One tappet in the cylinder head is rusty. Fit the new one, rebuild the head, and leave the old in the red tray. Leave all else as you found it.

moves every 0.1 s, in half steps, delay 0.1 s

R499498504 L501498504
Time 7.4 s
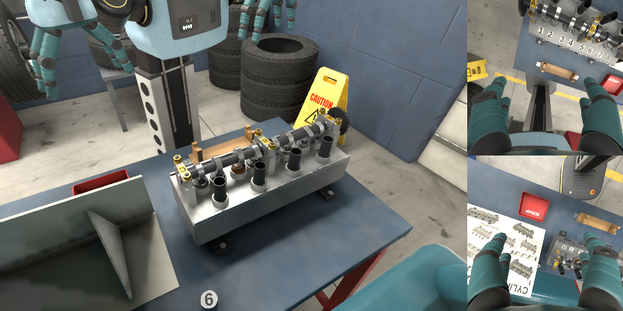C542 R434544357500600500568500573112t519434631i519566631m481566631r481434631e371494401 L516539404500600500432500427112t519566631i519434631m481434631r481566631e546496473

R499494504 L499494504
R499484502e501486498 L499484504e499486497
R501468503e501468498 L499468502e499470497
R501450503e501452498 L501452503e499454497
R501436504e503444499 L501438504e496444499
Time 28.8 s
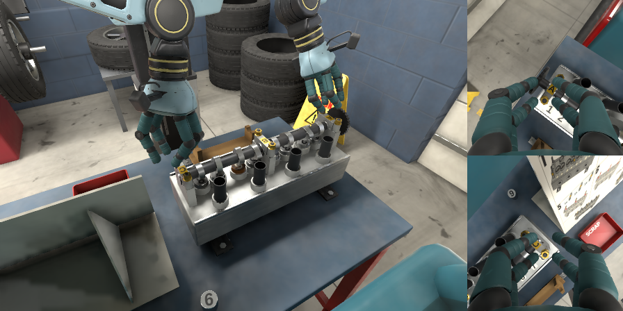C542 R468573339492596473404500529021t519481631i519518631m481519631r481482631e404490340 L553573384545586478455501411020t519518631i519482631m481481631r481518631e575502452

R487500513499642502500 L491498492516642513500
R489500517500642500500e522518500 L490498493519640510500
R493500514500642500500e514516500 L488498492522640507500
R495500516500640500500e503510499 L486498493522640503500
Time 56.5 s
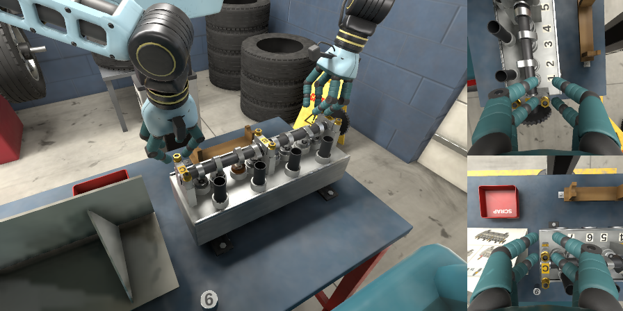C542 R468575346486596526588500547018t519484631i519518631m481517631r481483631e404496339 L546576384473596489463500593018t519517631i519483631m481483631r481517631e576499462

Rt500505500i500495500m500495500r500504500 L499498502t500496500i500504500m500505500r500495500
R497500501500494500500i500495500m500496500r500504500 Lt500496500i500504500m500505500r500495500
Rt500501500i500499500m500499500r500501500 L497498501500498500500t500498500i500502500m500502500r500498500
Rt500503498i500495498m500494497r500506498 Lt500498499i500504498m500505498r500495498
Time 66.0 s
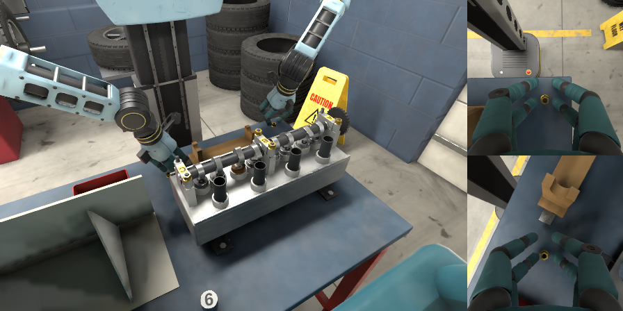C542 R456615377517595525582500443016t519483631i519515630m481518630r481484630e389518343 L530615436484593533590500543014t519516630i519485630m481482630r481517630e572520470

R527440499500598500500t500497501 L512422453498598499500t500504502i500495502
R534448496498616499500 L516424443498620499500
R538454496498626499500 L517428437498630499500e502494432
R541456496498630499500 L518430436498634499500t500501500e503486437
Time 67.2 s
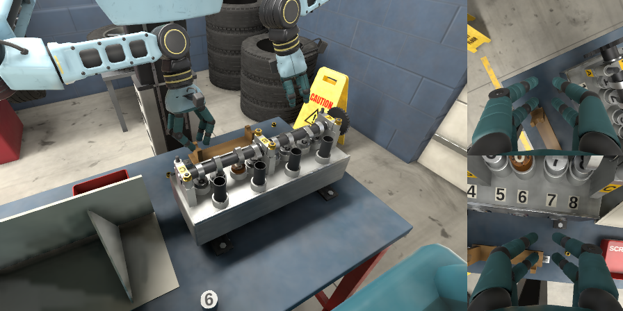C542 R474592373515596475413500451020t519482631i519518631m481518631r481482631e398535348 L540581406533595499496500400020t519518631i519482631m481482631r481518631e575510457

R545456496499632502500e631444490 L528440435502636501500
R545454494499632502500e622420489 L527446437502636501500
R545454494497632501500e610408493 L527454434501636503500
R543452492498632499500e597398499 L528464428501634503500
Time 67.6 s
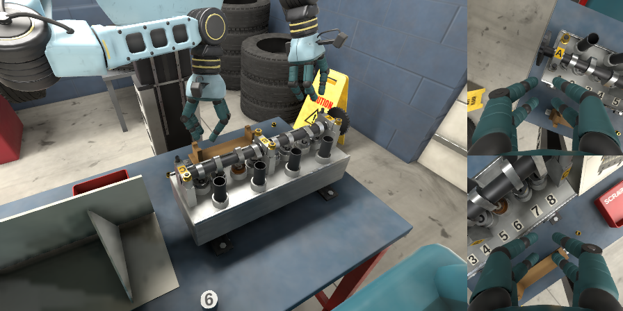C542 R482585372493596472403500523020t519482631i519518631m481518631r481482631e419529348 L545572395522595478428501431020t519518631i519482631m481482631r481518631e575503466

R543454492500632500500e578414506 L531474420501634503500
R543454490500632500500e560432511 L533484414500634500500
R543456490500630500500e543462514 L534494412499630502500
R543456490500630500500e539462514 L530510417499620502500
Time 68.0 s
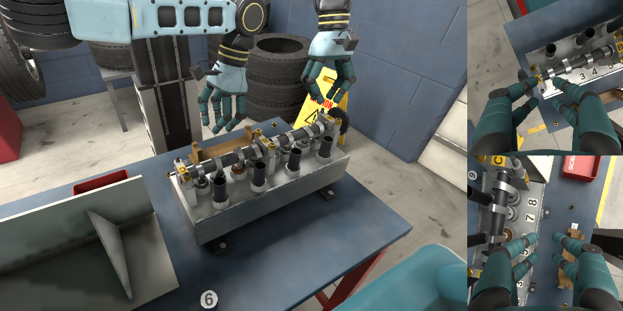C542 R489578371475595483444500583020t519482631i519518631m481518631r481482631e433515348 L550568382501596471400501499020t519518631i519482631m481482631r481518631e575501469

R544460491499630497500e528474511 L525524433499598502500
R547462490499630497500 L514536457497566501500
R548468489499632497500 L505538477498536499500
R550476490500630500500 L501530491498516499500
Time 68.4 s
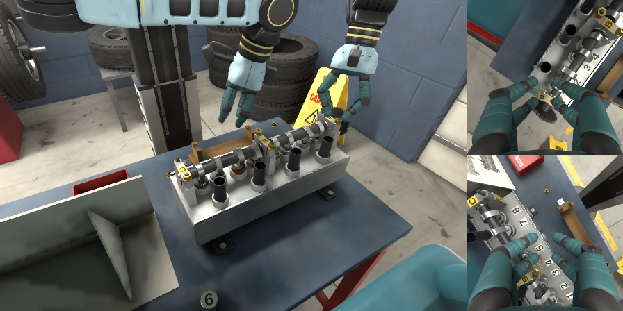C542 R497571370471596504515500599020t519482631i519518631m481518631r481482631e438510350 L554572371485596475413500549020t519518631i519482631m481482631r481518631e575501459

R547488490500626500500 L498520496
R545502489500616500500
R537518491498594499500
R525530495498564499500
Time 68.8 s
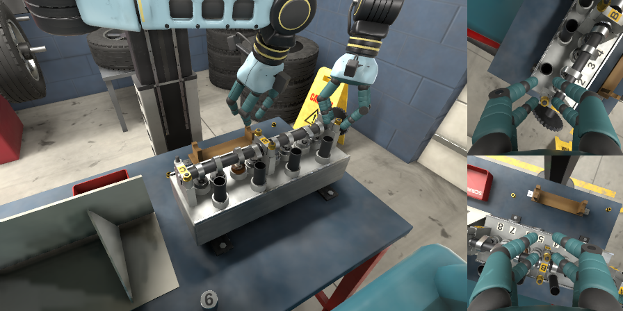C542 R505570368480595522575500566020t519482631i519518631m481518631r481482631e440511351 L554576370485596475415500553020t519518631i519482631m481482631r481518631e575502457

R511534498499536497500 L496498502
R504528501499518497500
R500518500
hold
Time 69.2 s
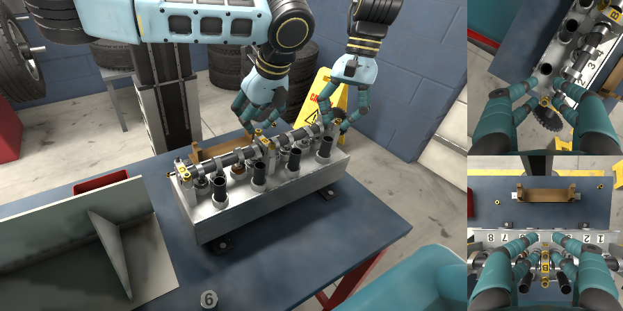C542 R508575368486596526588500548020t519482631i519518631m481518631r481482631e439514352 L554576371485596475415500553020t519518631i519482631m481482631r481518631e575502457

hold
R496500502500500500500
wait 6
R494498501
hold
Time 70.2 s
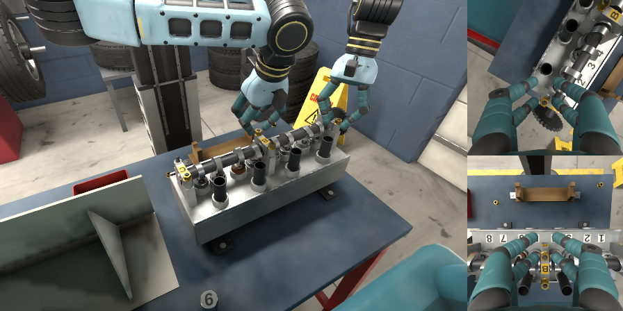C542 R508575368486596526588500547020t519482631i519518631m481518631r481482631e439515352 L554576371485596475415500553020t519518631i519482631m481482631r481518631e575502457

hold
hold
R497500501t500505500i500496500m500496500r500504500 Lt500495500i500505500m500504500r500496500
L499500502
R497500501500498500500t500505500i500496500m500496500r500504500 Lt500495500i500506500m500504500r500496500
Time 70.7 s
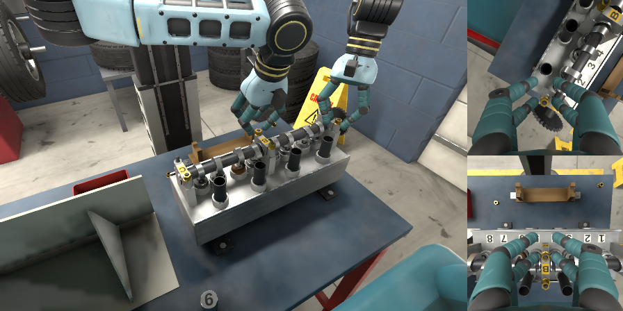C542 R508575368486596526588500547019t519483631i519518631m481518631r481482631e439515352 L554576371485596475415500553019t519517631i519482631m481482631r481518631e575502457

Rt500505500i500496500m500496500r500504500 Lt500495500i500505500m500504500r500496500
Rt500503500i500496500m500496500r500504500 L499498502m500504500r500496500
R496498499500498500500i500496500m500496500r500504500 Lt500499500i500501500m500502500r500498500
R496498499500496500500t500503498i500495498m500495498r500505498 Lt500497498i500506497m500505498r500495498
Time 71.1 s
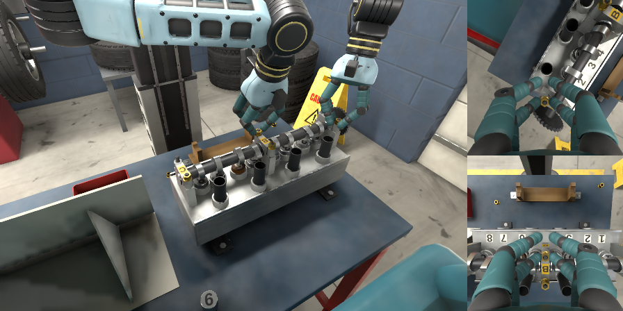C542 R508575368486596526588500548007t519489631i519513631m481514631r481487631e439515352 L554576371485596475415500553006t519511631i519489631m481486631r481513631e575502457

R496500499500492500500t500508496i500489494m500487494r500512494 L499498502500498500500t500493496i500512494m500512495r500488495
R496500499500482500500t500511495i500484492m500481491r500518491 Lt500491495i500516492m500516492r500484492
R494498498500470500500t500509495i500486492m500480490r500518491 Lt500491496i500515492m500519491r500481491
R492498497498454499500t500502499i500496498m500489495r500509496 L499498502500496500500t500497499i500505498m500510496r500490496
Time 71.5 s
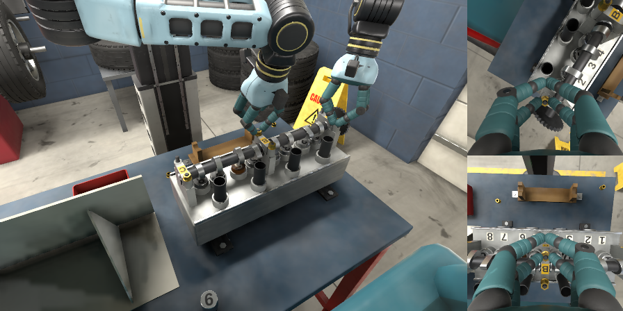C542 R508575367484595525585500552000t519494629i519506628m481513631r481489630e440515352 L554576371485596475415500552000t519507629i519495628m481488630r481512631e575502457

R491500496498438499500t500496502i500504502m500497499r500501500 L499498502500492500500t500502501i500498501m500502499r500497499
R492500495500424500500i500505502 L499498502500482500500t500503501i500497501
R492500495500414500500t500497501 L500498500500470500500r500497499
R491498492500404500500t500502499i500497499m500491497r500507497 L503498499500456500500t500498499i500503498m500507497r500493497
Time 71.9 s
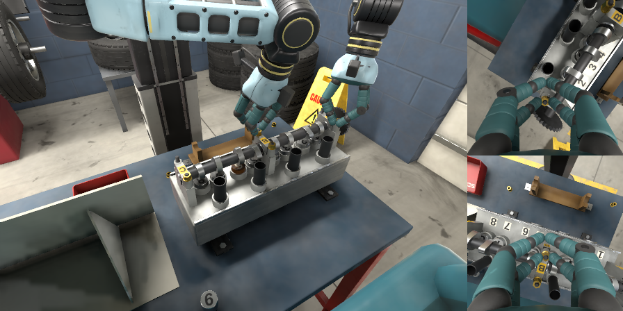C542 R507575367479596520570500572000t519492629i519507629m481513631r481489630e443513354 L554576371485596475413500550000t519508629i519494629m481487630r481513631e575502457

R492498490500392500500t500504498i500494497m500490496r500508496 L503498499500444500500t500491497i500512494m500516493r500484493
R494498487500380500500t500505498i500493497m500489496r500510496 L504498501500434500500t500487494i500519490m500522489r500477488
R497500486500368500500t500504498i500494497m500488495r500511495 L506498499500426500500t500491496i500513493m500518491r500482491
R500500486500360500500t500501500i500498500m500493497r500506498 L506498502500416500500t500499500i500503499m500508497r500492497
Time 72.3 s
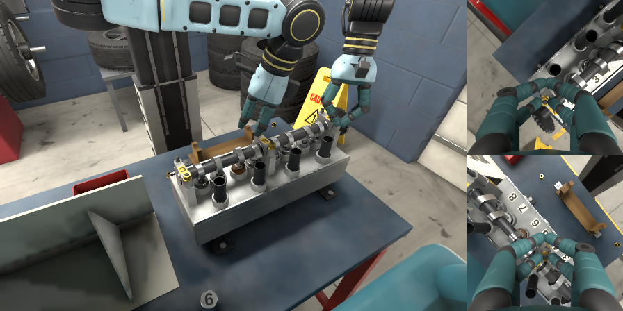C542 R506575365472596506521500598000t519493629i519507628m481512630r481489630e446511356 L555576370492596472404500527000t519507629i519495628m481488630r481512630e575502458

R503500485500354500500t500498501i500503501m500497499r500502499 L508500503500408500500t500504501i500496501m500502499r500498499
R506498487499352502500 L508500505500396500500i500496501
R509498489500352500500m500497499 L508498505499386497500m500503499e497496465
R512498493500350500500t500504498i500493497m500489495r500511496 L509498508498374496500t500495498i500507497m500511496r500488496
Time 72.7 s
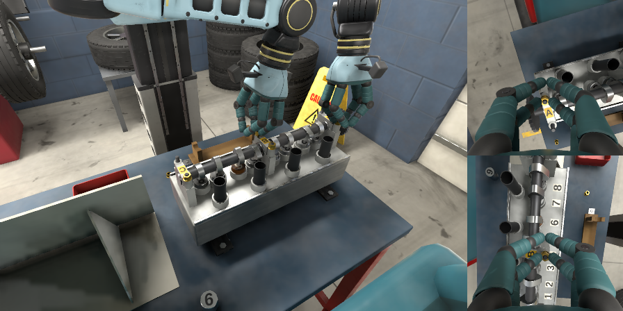C542 R506575362476596485446500584000t519492629i519508629m481513630r481488630e446507355 L557576370505596472402499480000t519509630i519494629m481487630r481513630e575503456

R512500496500350500500t500507497i500489495m500485493r500515494 L508496510494366494500t500489495i500516492m500520491r500480491
R513500499498350499500t500508497i500488495m500483493r500516493 L503496514492360487500t500488494i500518490m500522489r500477489
R512500503500352500500t500504498i500494497m500488495r500512495 L500496514492358480500t500493496i500512494m500518492r500482491
R513500506500352500500t500498501i500503501m500498499r500502499 L496496514495358475500t500499500i500501499m500508497r500491497e474510409
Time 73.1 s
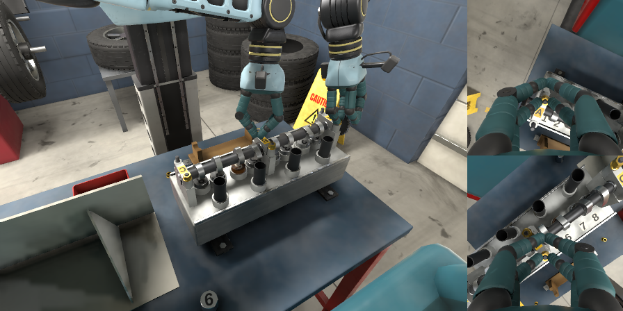C542 R510575360499596471400500505000t519494629i519506628m481511630r481489630e441503351 L560576372527595483446500416000t519507629i519496628m481489630r481512630e574503449

R511500509500352500500t500497501i500504501 L493496514499358473500t500504502i500495502m500502500r500498499
R508500513500350500500i500503501m500498500 L490496512504358472500m500502499
R507500514501350498500t500501499i500498499m500494498r500507498 L488496511508356474500r500497499
R503500517501350498500t500503499 L487498508509356482500t500495498i500507497m500511495r500488495e454514420
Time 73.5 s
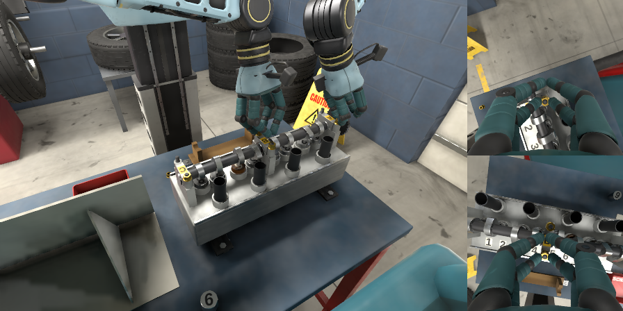C542 R513575361520596479430499429001t519492630i519509629m481512630r481487630e433501346 L560575375542590511523501403001t519510630i519493629m481487631r481513631e570505435

R501500517501350498500i500497499 L487498508507358490500t500489494i500516491m500520490r500480490e460500433
R498500518501352498500 L488498507502358497500t500488494i500518490m500522489r500478489e471494452
R493500517501352498500t500501500 L487498506501358498500t500493497i500511494m500518492r500482492
R490500515503352499500 L486498503496358499500t500499500i500501499m500508497r500492497
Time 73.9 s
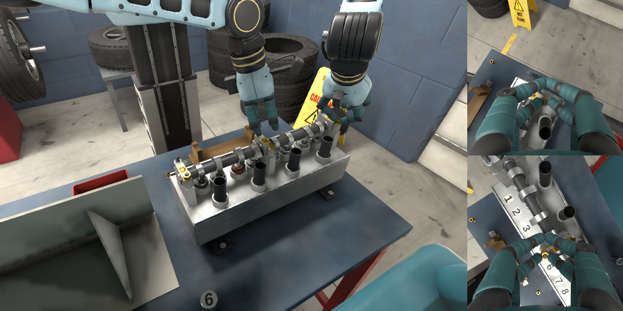C542 R514575364528596501507499400000t519493629i519507628m481512630r481488630e427502344 L558575377525586545587500450000t519507628i519496627m481488630r481512630e563506424

R488500514503350499500t500499501i500501501m500497499r500503499 L486500503491358499500t500504502i500495502m500502500r500498500
R485500512503350499500t500501500i500498500m500494498r500506498 L486500503483358496500t500504501r500497499
R483500511503358499500 L486500500481358492500
R486500507503398499500 L487500498480358487500t500496498i500507497m500511495r500488495
